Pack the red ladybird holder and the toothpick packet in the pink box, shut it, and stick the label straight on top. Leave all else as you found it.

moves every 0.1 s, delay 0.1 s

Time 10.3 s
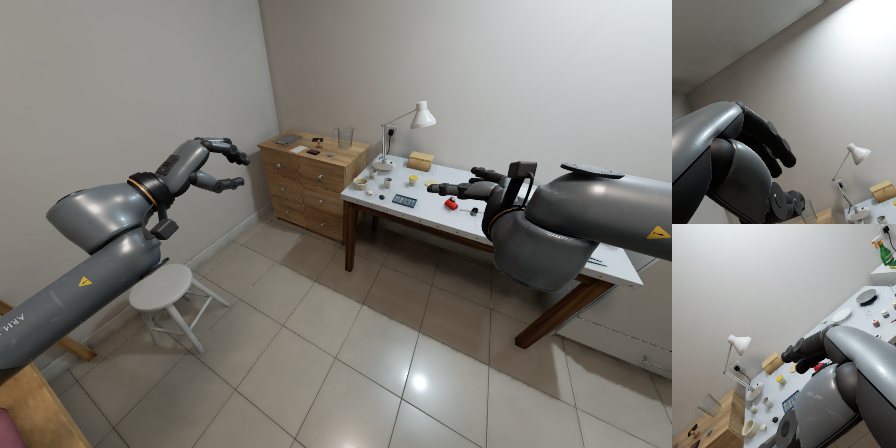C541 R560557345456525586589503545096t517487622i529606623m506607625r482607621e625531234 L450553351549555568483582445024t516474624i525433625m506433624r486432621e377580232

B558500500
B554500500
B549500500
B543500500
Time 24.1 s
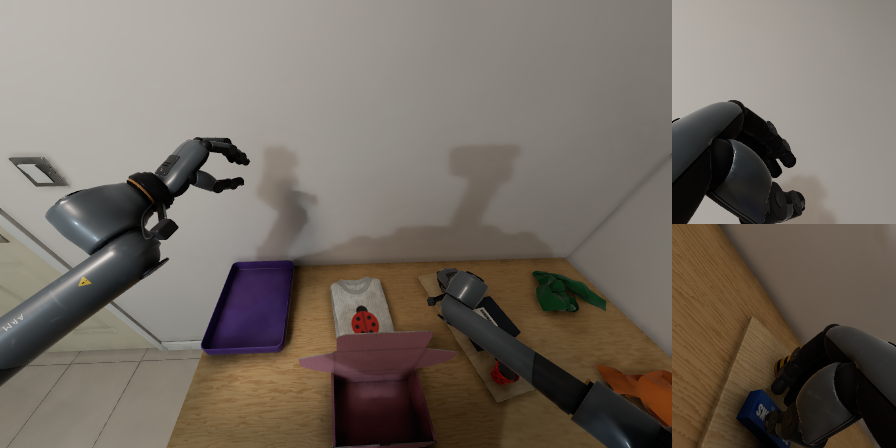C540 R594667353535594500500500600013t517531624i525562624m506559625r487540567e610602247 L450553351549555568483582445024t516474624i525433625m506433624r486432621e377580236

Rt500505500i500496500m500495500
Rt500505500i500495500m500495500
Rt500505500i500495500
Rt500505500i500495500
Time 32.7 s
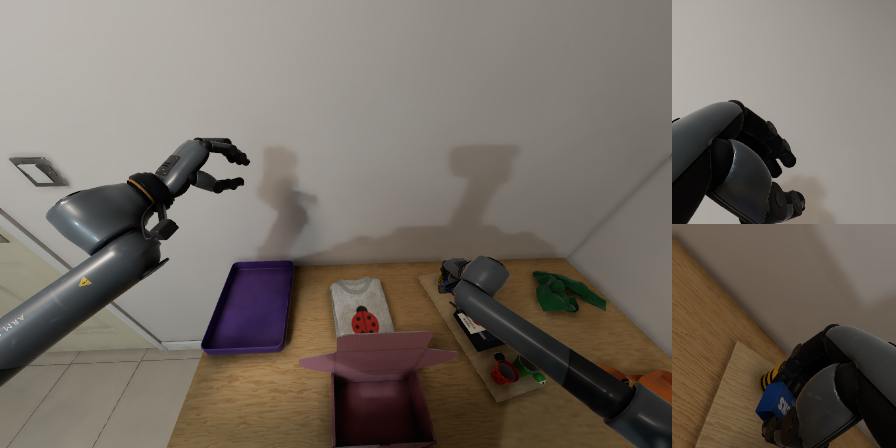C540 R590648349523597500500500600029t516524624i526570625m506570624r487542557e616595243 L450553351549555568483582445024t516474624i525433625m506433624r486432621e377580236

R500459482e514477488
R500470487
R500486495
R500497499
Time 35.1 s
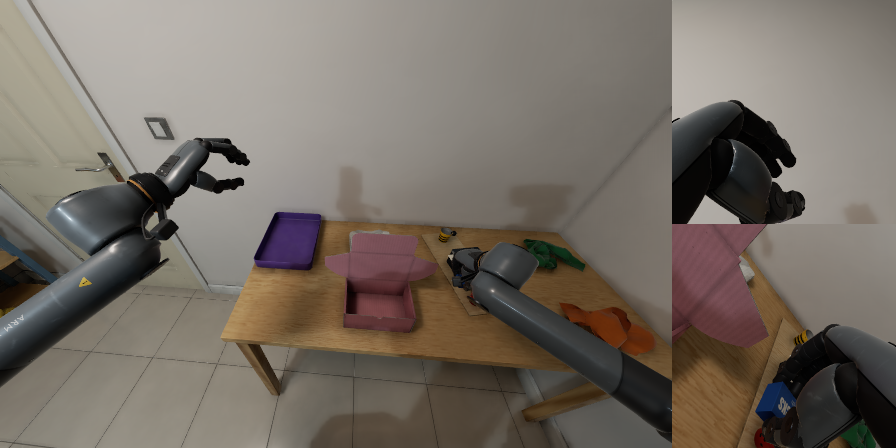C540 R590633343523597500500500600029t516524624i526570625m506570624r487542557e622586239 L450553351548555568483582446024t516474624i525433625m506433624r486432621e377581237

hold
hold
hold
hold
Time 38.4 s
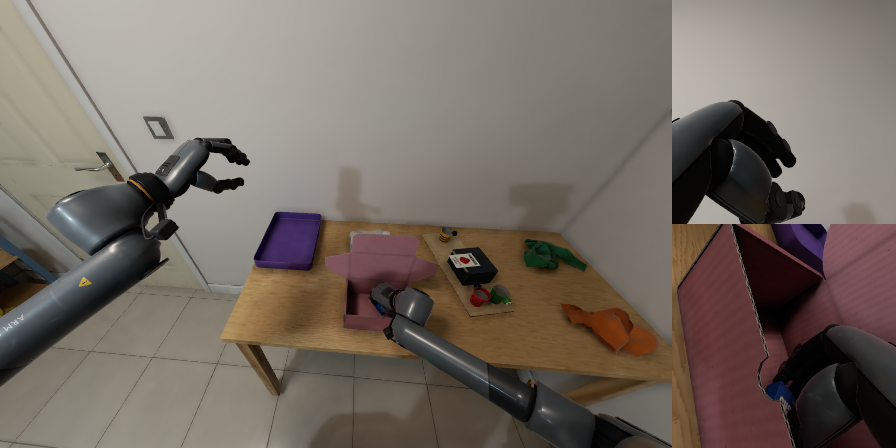C540 R539675344518597514442500581029t516524623i526570625m506570624r486543556e601609251 L450553351549555568483582445024t516474624i525433625m506433624r486432621e377580236

hold
Rt501508499i500495499m500497500
Rt500503500i500498500m500499500
Rt500499500i500501500m500501500
Rt500499500i500501500m500501500
Rt500498500i500502500m500502500
Rt500498500i500503500m500502500
Rt500494500i501507500m500506500r500499502
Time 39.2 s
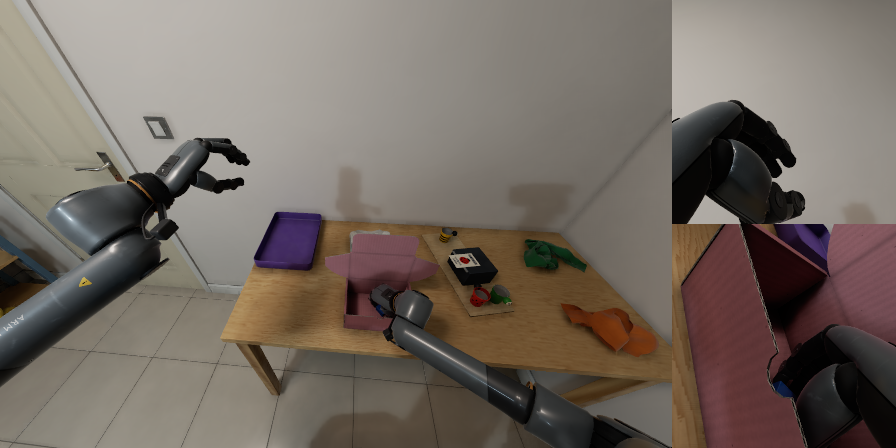C540 R539676344518597514442500581033t516522624i526571625m506572625r486543556e601610251 L450553351549555568483582445024t516474624i525433625m506433624r486432621e377580236

Ri501508500m500505500r500499505
Rr500500506
Rt501499500i500504499r500499505
R500499500r500499505
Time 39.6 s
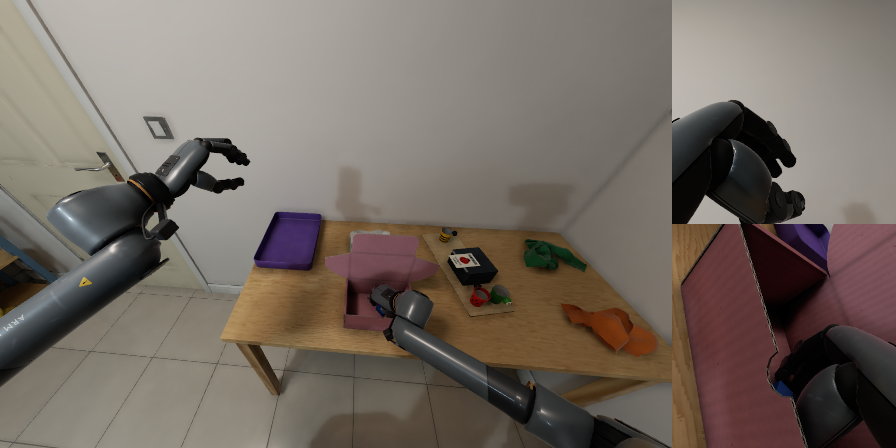C540 R539676344518597514442500581045t516517624i526579625m506577625r487542561e601610251 L450553351549555568483582445024t516474624i525433625m506433624r486432621e377580236

R500490500i500500499r500499504
R500478500i500498500r500499504e509491505
R500467500i500497501
R500461500
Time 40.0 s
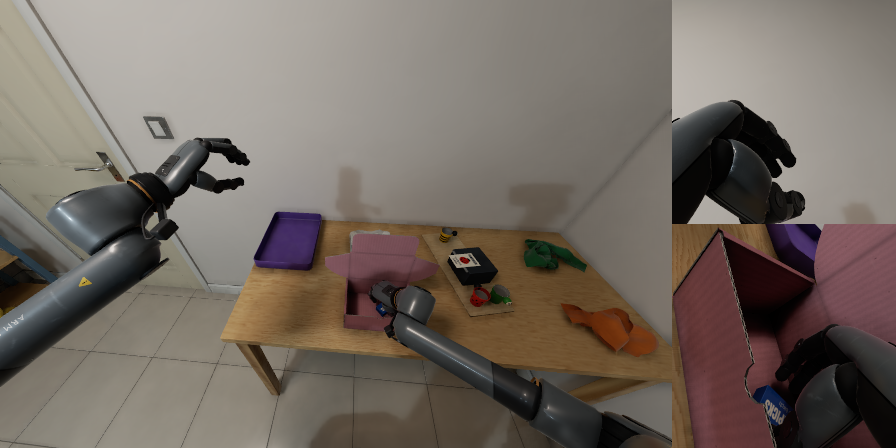C540 R539669344518597514442499581045t517517624i526579624m506577625r487540566e603608252 L450553351549555568483582445024t516474624i525433625m506433624r486432621e377580236

R500456500
R500456500
R500473500
hold
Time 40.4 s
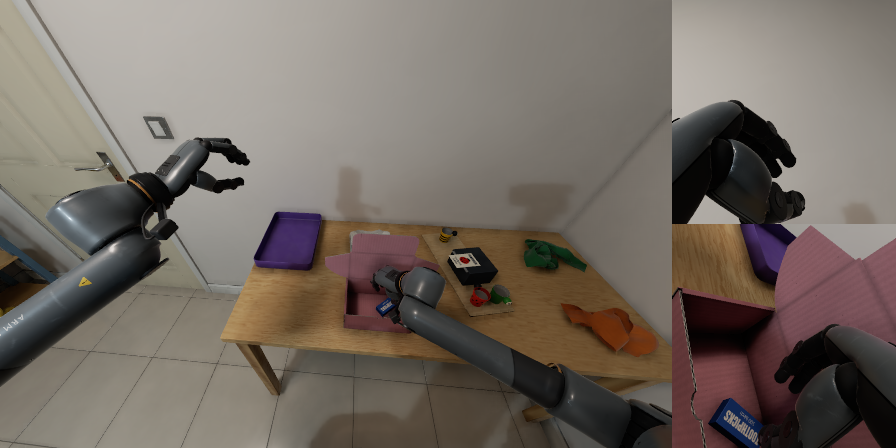C540 R539651344518597514442499581044t517517624i526577625m506577625r487540567e608602254 L450553351549555568483582445024t516474624i525433625m506433624r486432621e377580236

R500500500
hold
R502500499t500497500i500503500m500502500
R515499496501500500500t500492500i501508500m500508500
R529497493502500500500t500489500i501511500m500511500
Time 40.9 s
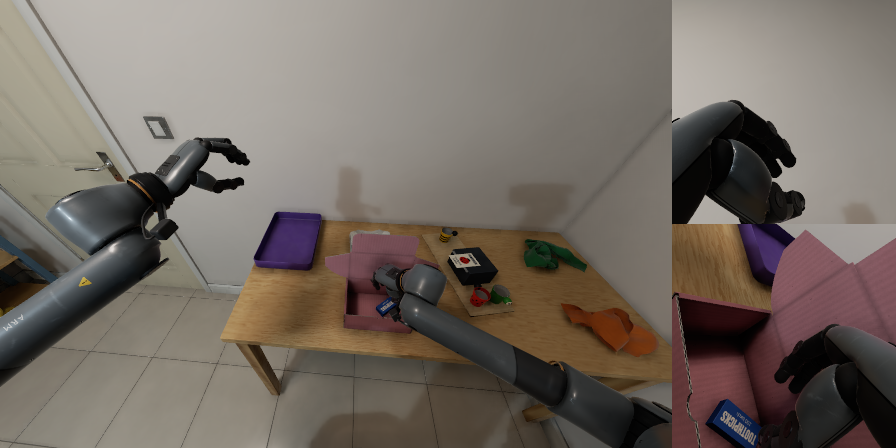C540 R539651343518597514442500581044t517516624i526577625m506577625r487540567e608601254 L450553351549555568483582445024t516474624i525433625m506433624r486432621e377580236

R542497490503499501500t500491500
R551497488504499501500
R557497490504499501500
R559498493503499501500
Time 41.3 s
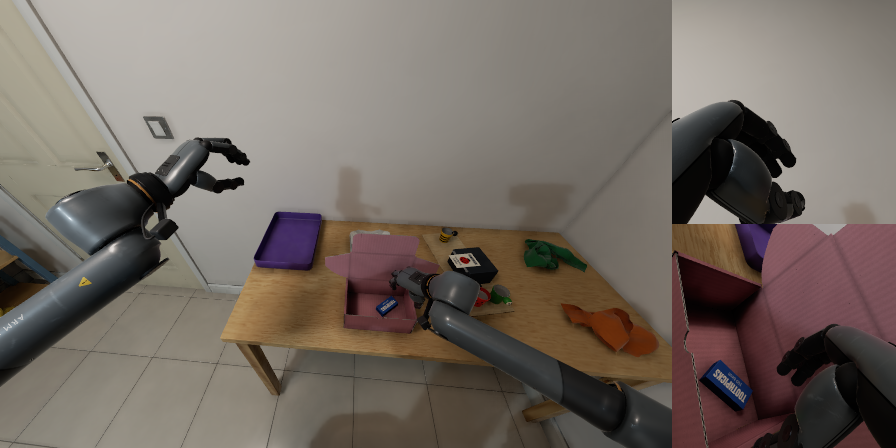C540 R556650340517597518441495581065t517506624i527588625m506588625r487540567e618592243 L450553351549555568483582445024t516474624i525433625m506433624r486432621e377580236

R558499498
R558502504500500501500
R558504510498499502500
R555504514497499502500
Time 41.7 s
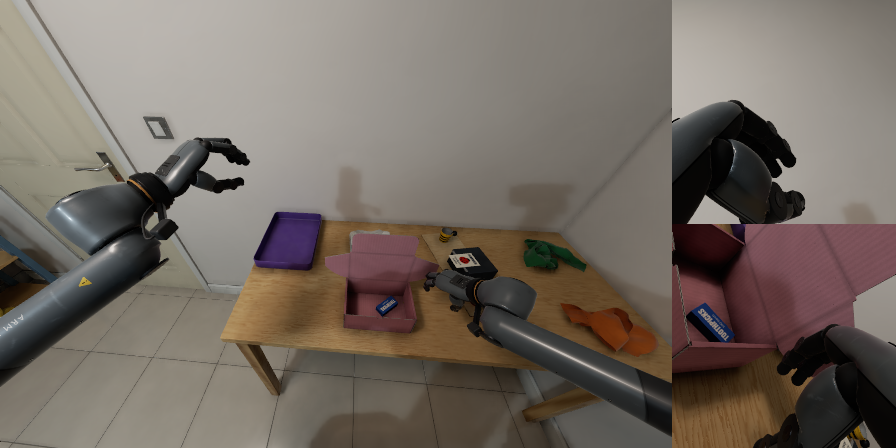C540 R582649339515597521440492580066t517505624i527588625m506588625r487540567e627574236 L450553351549555568483582445024t516474624i525433625m506433624r486432621e377580236

R545501513496499502500
R534499510496499502500
R528498508496498502500
R525499507496498502500e499497509
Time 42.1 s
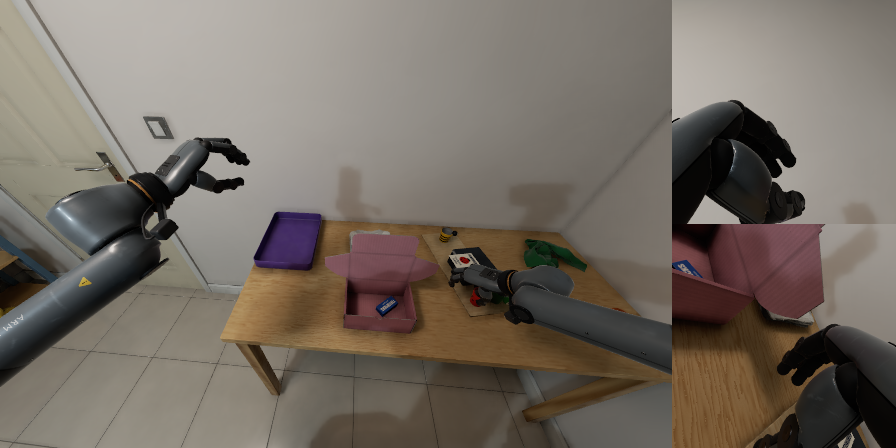C540 R602650344512598517439494579066t517505624i527588625m506588625r487540567e628556245 L450553351548555568483582445024t516474624i525433625m506433624r486432621e377580235

R528497509494496503500e499516504
R534496512491493505500e496530510
R533498514490492506500
R526509511492493505500
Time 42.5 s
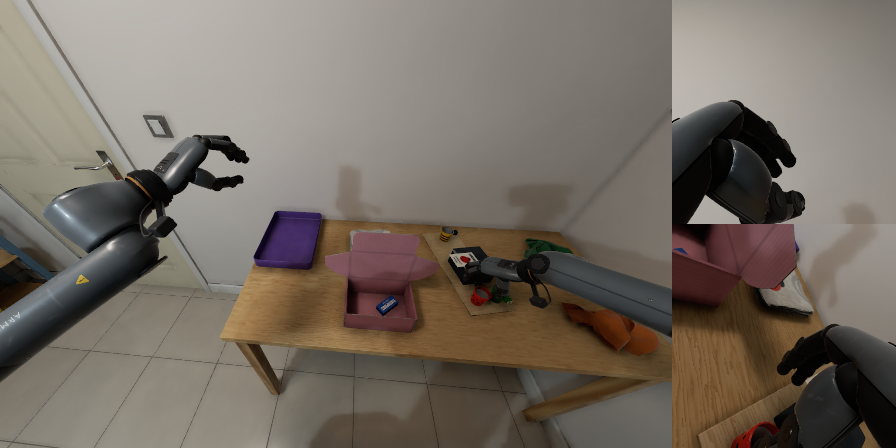C540 R615648349506599509434498575066t517505624i527588625m506588625r487540567e627561249 L450552351549555568483582445024t516474624i525433625m506433624r486432621e377580236

R517518506494495503500
R507523502497498501500
R502520500
R501510499
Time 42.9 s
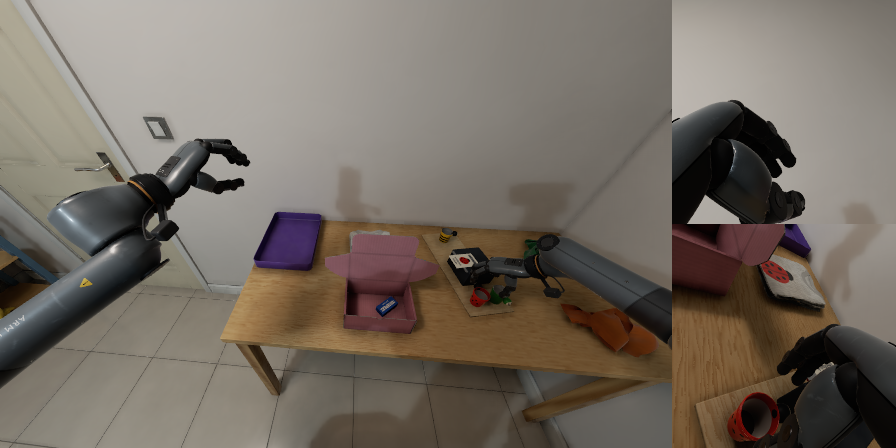C541 R622656351500600500429500570066t517505624i527588625m506588625r487540567e622574258 L450554351549555568483582445024t516474624i525433625m506433624r486432621e377581235

hold
R500500499500500500500
hold
hold
R500507500t500506500i500497500m500495500
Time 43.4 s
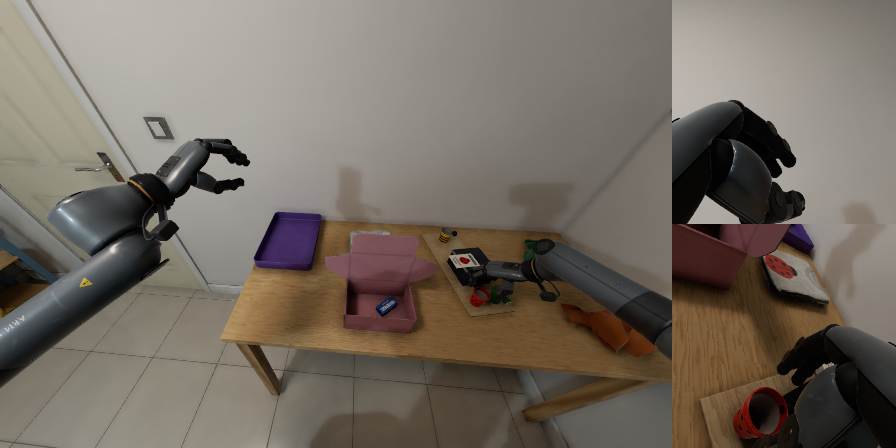C540 R622658352500600500429500570066t517505624i527588625m506588625r487540567e622575258 L450554351549555568483582445024t516474624i525433625m506433624r486432621e377581236

R500514500
R500516501i500497500m500495500
R500516501t500504500i500496500m500495500
R500515500t500504500i500496500m500495500
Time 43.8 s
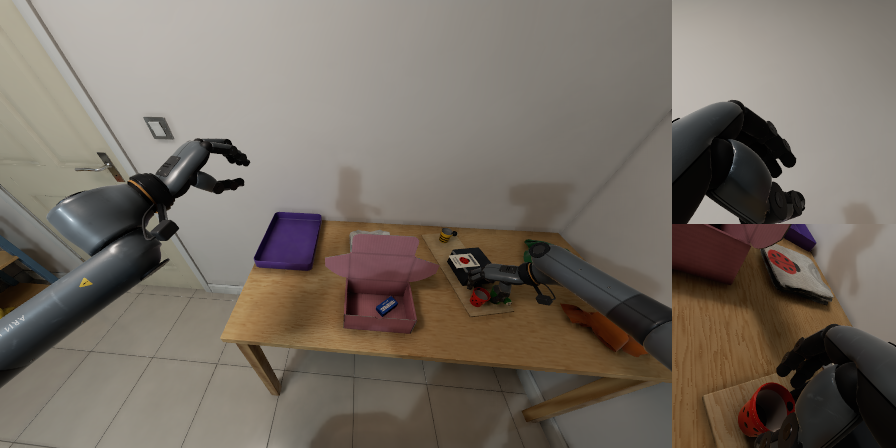C540 R622663352500600500429500570057t517511624i527586625m506584625r487540567e620578260 L450553351549555568483582445024t516474624i525433625m506433624r486432621e377581236

R500512499t500504500i500496500m500495500
R500507499t500504500i500496500m500495500
Rt500504500i500495500m500495500
Ri500495500m500495500
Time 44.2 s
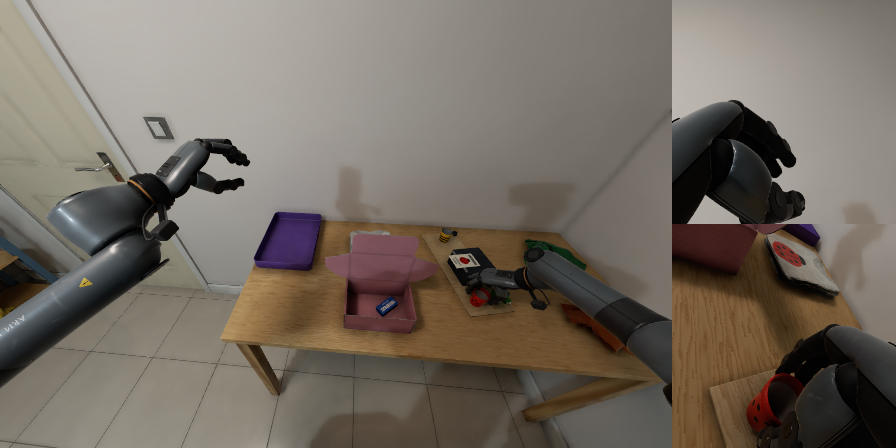C540 R622668352500600500429500570048t517515624i527581625m506578625r487540567e618582261 L450554351549555568483582445024t516474624i525433625m506433624r486432621e377581236

Rt500504500i499494500m500495500
Ri499494500m500498500
R500499500t500499500i499494500m500500499
R500492500t500501500i500498500m500498500
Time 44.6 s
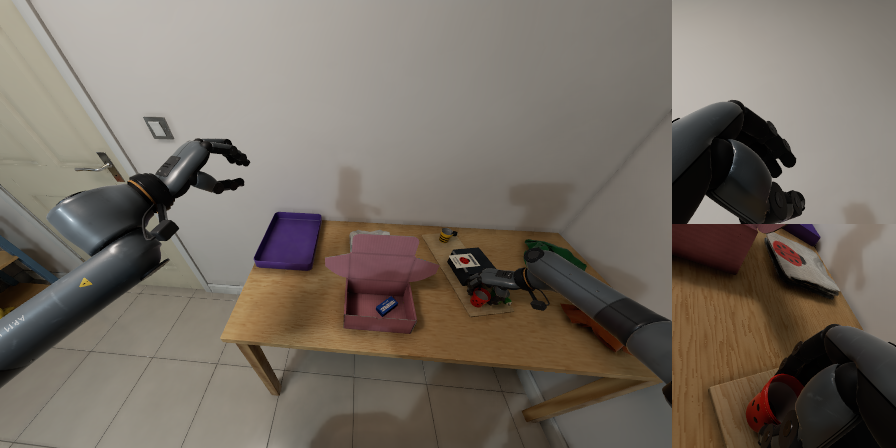C540 R622668352500600500429500570040t517517624i526575625m506574625r487540567e618582261 L450554351549555568483582445024t516474624i525433625m506433624r486432621e377581236

R500483500t500506499i500498499m500496499r500500499
R500474500t501512499i500497499m500495499r500500497e510481495
R499469500t501513498i500495499m500495498e510479493
R500467500t501511498r500500497e509479493
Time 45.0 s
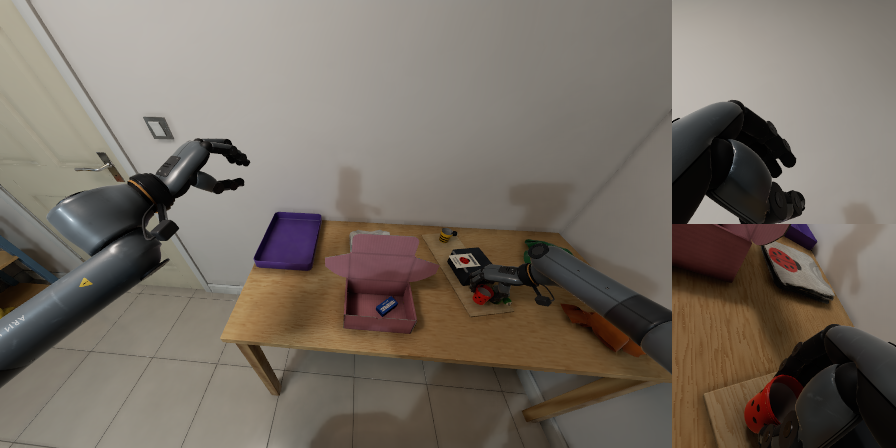C540 R622662352500600500429500570039t517517624i526573625m506573625r487540566e621577259 L450553351549555568483582445024t516474624i525433625m506433624r486432621e377580236

R500469499t500511498i500494499m500493498r500500497e507483492
R500481499r500500497e504490495
R500493500r500500497
hold
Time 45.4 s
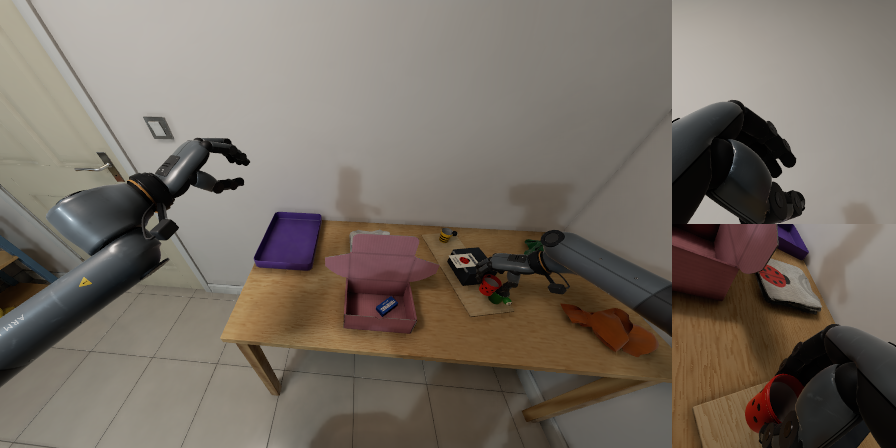C540 R622650352500600500429500570038t517518623i526573625m506573624r487540562e624570256 L450553351549555568483582445024t516474624i525433625m506433624r486432621e377580236

Rt501511499r500500497
R497500499
R482498494502501499500
R464497489503502498500m500494499r500501498
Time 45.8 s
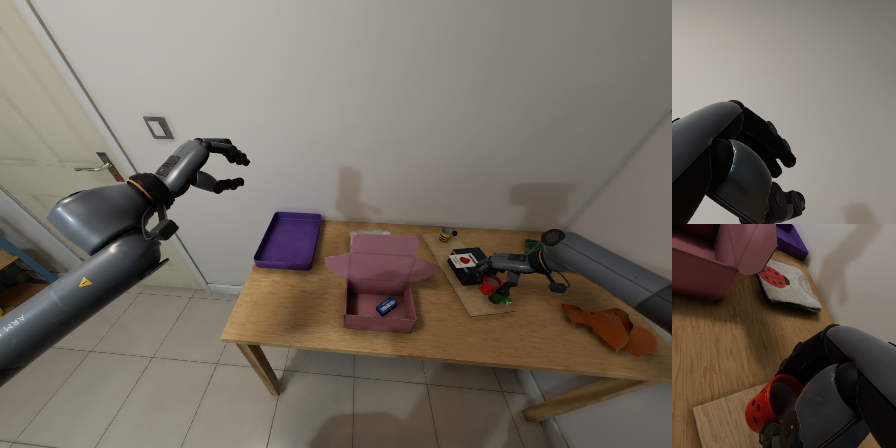C540 R622649351500600500429500570038t517518624i526573625m506573624r487540559e624569256 L450553351549555568483582445024t516474624i525433625m506433624r486432621e377580235

R449496484503503497500
R441495482504503497500
R438496483504503498500r500502499
R439497486503504500500
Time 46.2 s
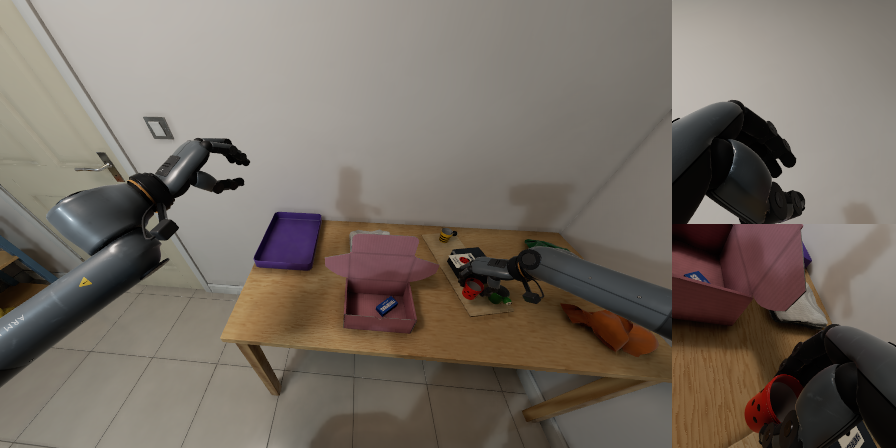C540 R602648346505600505432500573038t517518624i526573625m506573625r487541557e627559249 L450553351549555568483582445024t516474624i525433625m506433624r486432621e377580236

R438496490501504501500
R436496493501504502500
R435496497500504502500
R436496500500505502500
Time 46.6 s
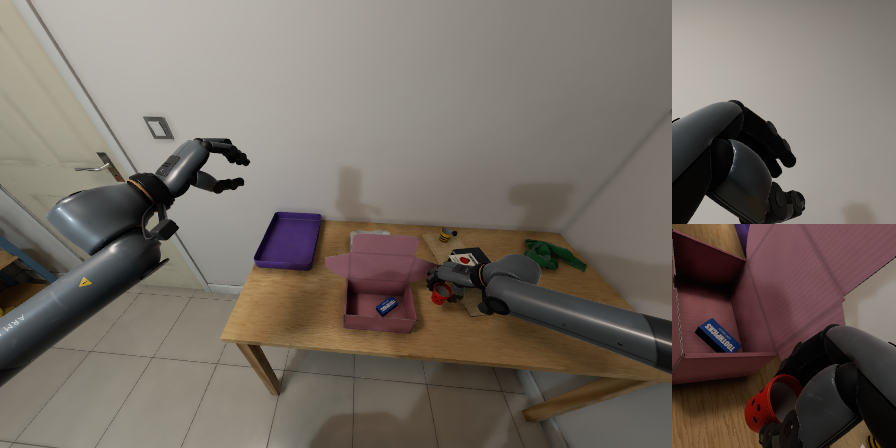C540 R575646341505600507436498577038t517518624i526573625m506573625r486543556e627562248 L450553351549555568483582445024t516474624i525433625m506433624r486432621e377580236

R437497503499507503500
R437498505498508503500
R438498506498509502500
R442498507498510502500
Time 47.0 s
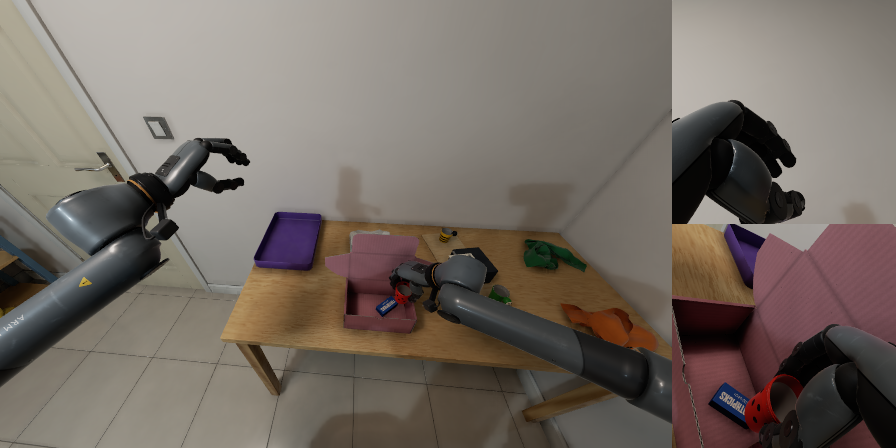C540 R547645341502600504444497582038t517518624i526573625m506573625r486543556e620584254 L450553351548555568483582445024t516474624i525433625m506433624r486432621e377580236

R451499506498509502500e468530526
R460499505498508501500
R477499503
hold
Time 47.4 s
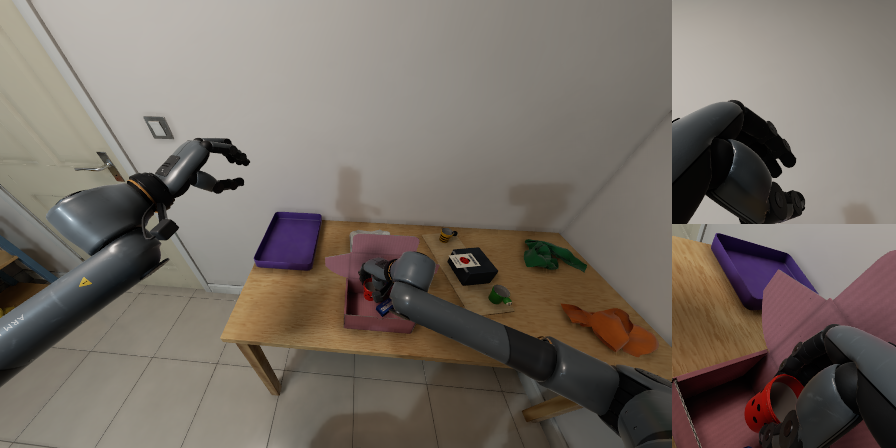C540 R525644343500600501456500590038t517518624i526573625m506573625r486543556e606598264 L450553351548555568483582445024t516474624i525433625m506433624r486432621e377580236

R500500499
hold
R500501499
R500511500
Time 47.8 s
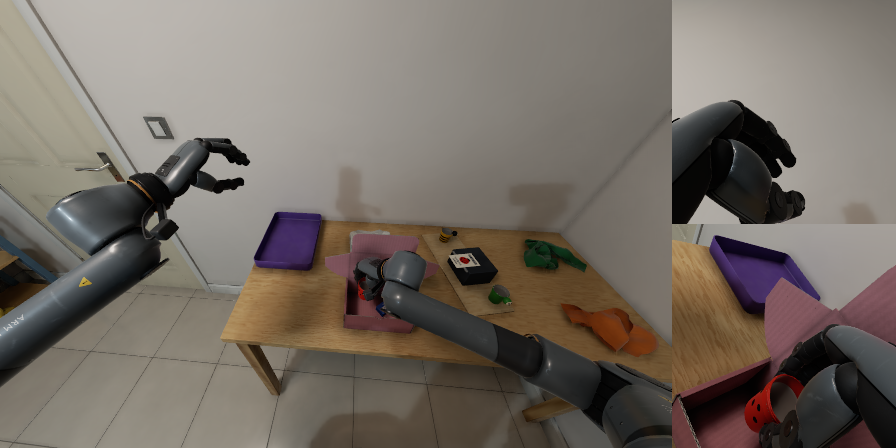C540 R522644344500600501456499590038t517518624i526573625m506573625r486543556e604599266 L450553351549555568483582445024t516474624i525433625m506433624r486432621e377580236

R500524500
R501533500500501500500
R501537500
R500536500t502511498
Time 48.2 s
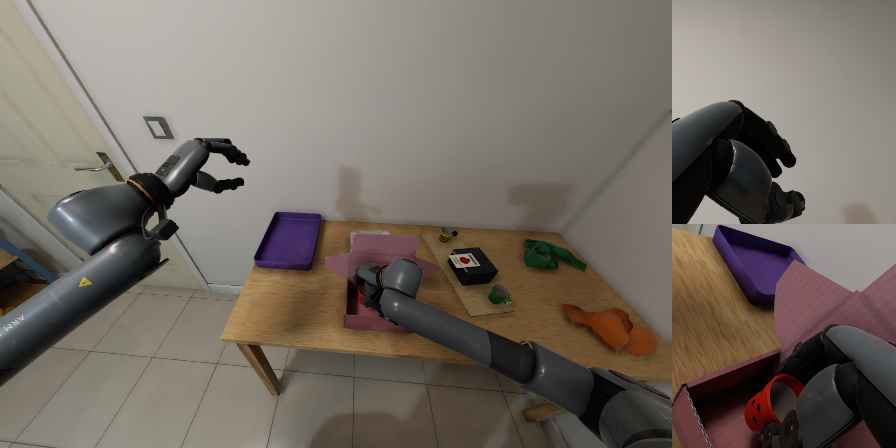C540 R523653344500600500457500590038t517518624i526573625m506573625r486543556e603602264 L450553351549555568483582445024t516474624i525433625m506433624r486432621e377580236

R499530500
R500524500
R500518500
R500510500
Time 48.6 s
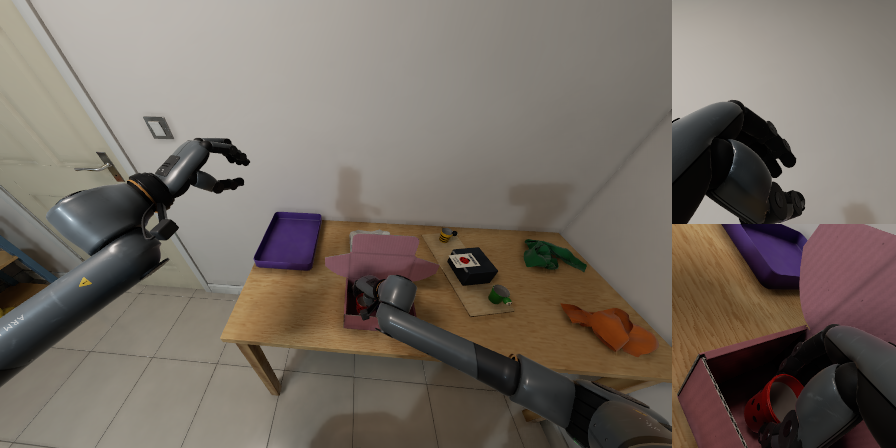C540 R523667344500600500457500590038t518518623i526573625m506572625r486543556e599607261 L450553351549555568483582445024t516474624i525433625m506433624r486432621e377580236

hold
hold
Rt501509499i500495499
Rt500504500i500498500m500498500
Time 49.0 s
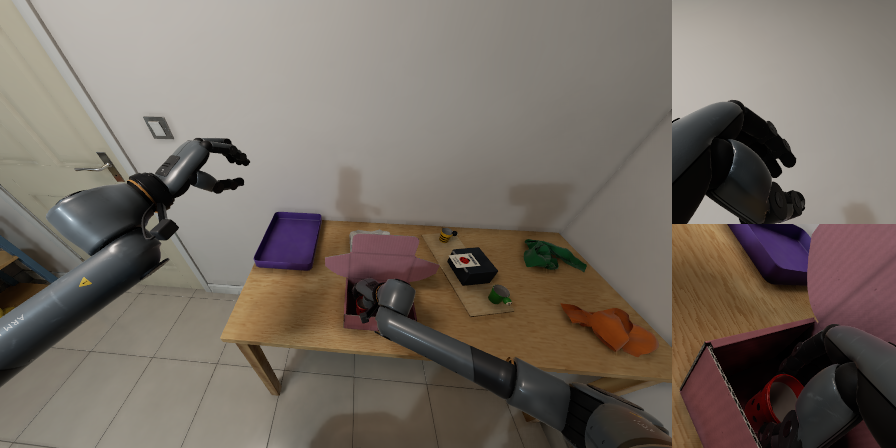C540 R522669344500600500457500590038t518518623i526573625m506572625r486543556e598608261 L450553351549555568483582445024t516474624i525433625m506433624r486432621e377580236

Rt500499500i500501500m500501500
Rt500499500
Rt500499500i500502500m500502500
Rt500498500i500502500m500502500
Rt500496500i500505500m500505500
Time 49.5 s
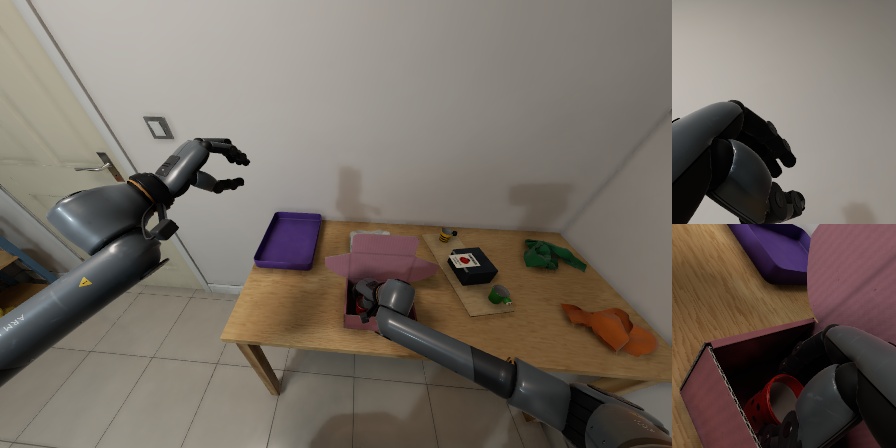C540 R523669344500600500457500590042t518516624i526575625m506574625r486543556e599608261 L450553351549555568483582445024t516474624i525433625m506433624r486432621e377580236

Rt500492500i501509500m500510500r500499505
Rt499494500
Rr500499505
Rr500499505
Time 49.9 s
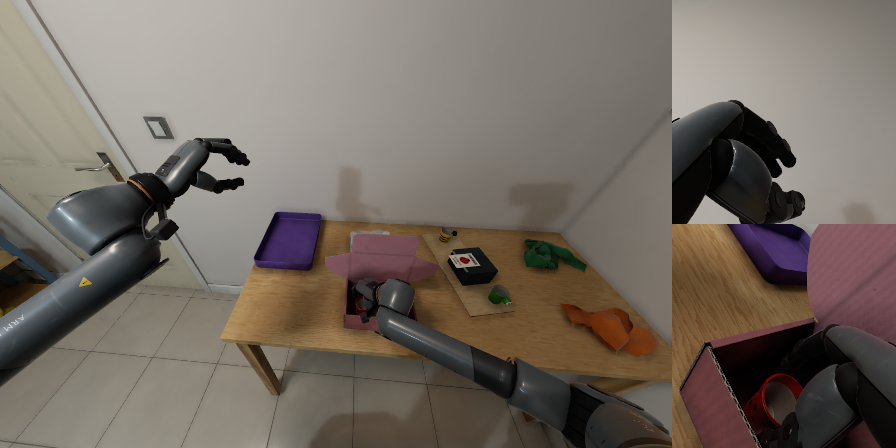C540 R523669344500600500457500590056t517510624i527583625m506583625r487542560e599608261 L450553351549555568483582445024t516474624i525433625m506433624r486432621e377580236

Rr500499505
Rr500499504
R500492500
R500481500
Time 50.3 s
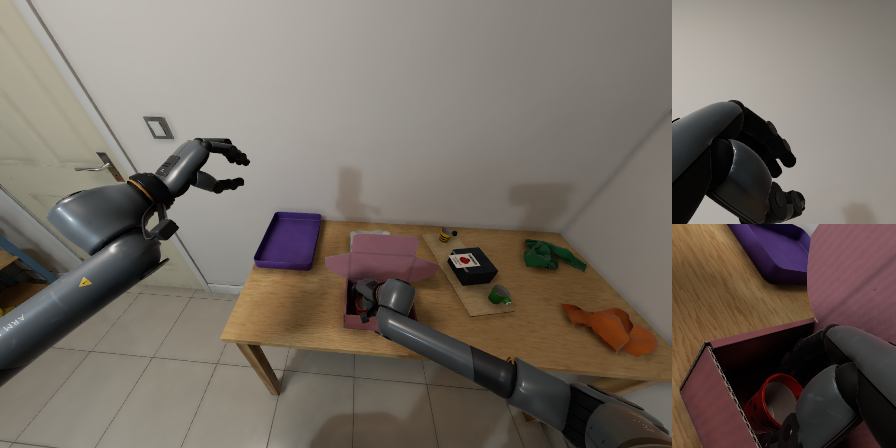C540 R523669344500600500457500590059t517508624i527584625m506584625r487541565e599608261 L450553351549555568483582445024t516474624i525433625m506433624r486432621e377580236

R500469500r500500501e510488507
R501461500
R500456499
R500456499
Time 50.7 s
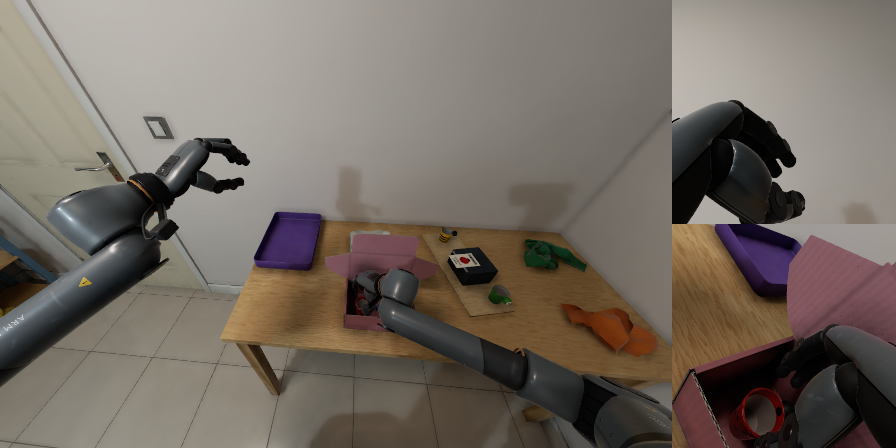C540 R523657344500600501457499590059t517508624i527584625m506584625r487541567e602603263 L450553351549555568483582445024t516474624i525433625m506433624r486432621e377580236

R500470500
R500488500
hold
hold
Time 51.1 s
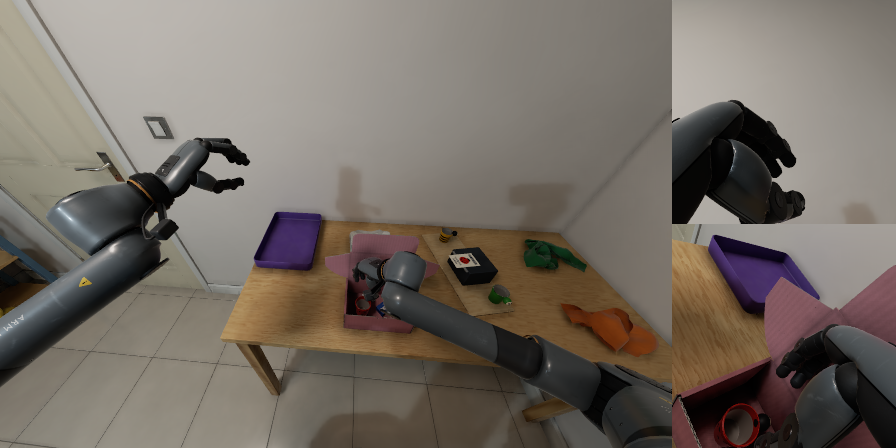C540 R523644344500600501457499590059t517508624i527584625m506584625r487541567e605600265 L450553351549555568483582445024t516474624i525433625m506433624r486432621e377580236

R514495497499500502500t500501500i500499500m500498500 L508514503494499500500t500499500i500501500m500501500r500501500
R529488493499500504500t500507500i499493500m500492500 L517529505488498499500
R541483491499502506500t500512500i499488500m500488500 L525540508484498498500r500501500
R549480490500504508500t500511500i499488500m500487500 L530548509481498499500
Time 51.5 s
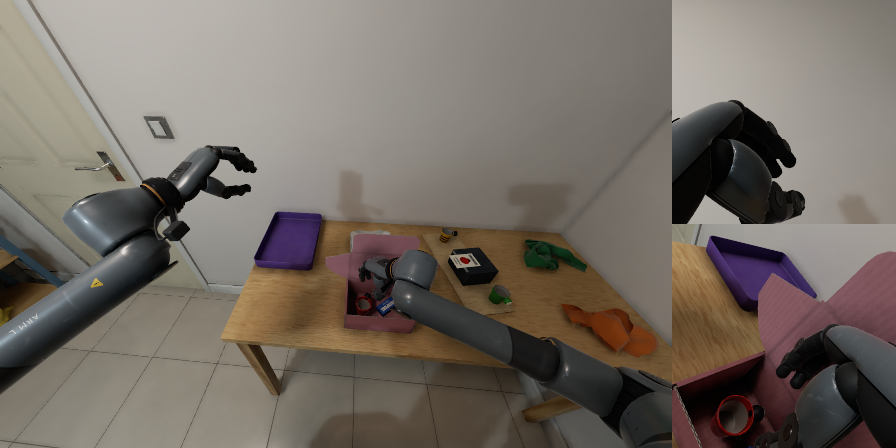C540 R529642342497600500457499590056t517510624i527582625m506582625r487541567e610596261 L454560352548560563485577438023t516473624i525434625m506434624r486433621e379582238

R554478492501509512500t500511500i499488500m500488500 L531553510480498499500
R556477495501514516500t500509500i499494500m500494500 L530554511479497498500
R557478502500518519500t500499500i500498500m500498500 L531555511478497498500
R556481509500519521500t500503499i500496499m500496499r500500499e513469466 L531555511478497499500
